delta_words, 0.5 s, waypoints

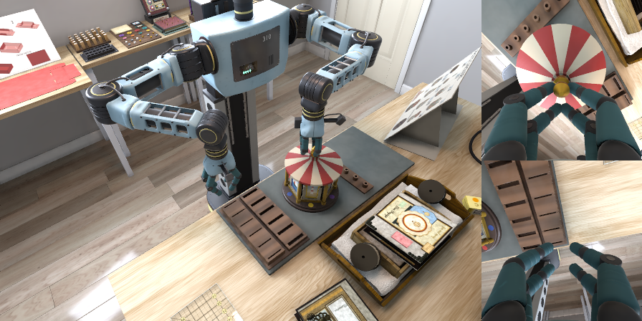R -103 690 586, 0 100 0, -91 0 -41, 22, tips 19 -19 131, 19 19 131, -19 19 131, -19 -19 131. L 164 664 690, 1 100 0, -5 0 -100, 15, tips 18 15 130, 19 -16 130, -19 -6 130, -19 6 131. Base. Camera 870, -5 71 70, 100 7 0

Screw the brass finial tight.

R right 0 tipaway 0i500501500m500500500r500500500 L right 14 down 3 away 18 cw 69 close 14t500495499i500506499m500507497r500493497 B500500500
